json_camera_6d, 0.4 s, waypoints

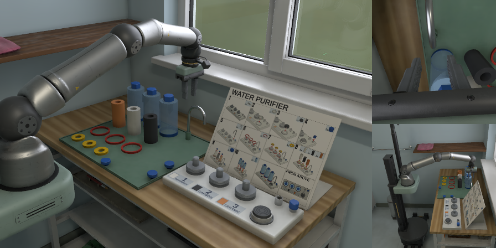R 13 -116 1584, -3 90 44, -70 29 -65, 37. Base. Camera 765, 2 -91 -42
{"arm": {"position": [0.013, -0.116, 1.584], "rotation": [0.714, 0.327, -0.619, -0.699, 0.293, -0.652], "gripper": 0.037}, "base": [0.000, 0.000, 0.000]}

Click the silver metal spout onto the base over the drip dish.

{"arm": {"position": [0.013, -0.037, 1.621], "rotation": [0.714, 0.327, -0.619, -0.699, 0.293, -0.652], "gripper": 0.037}, "base": [0.000, 0.000, 0.000]}
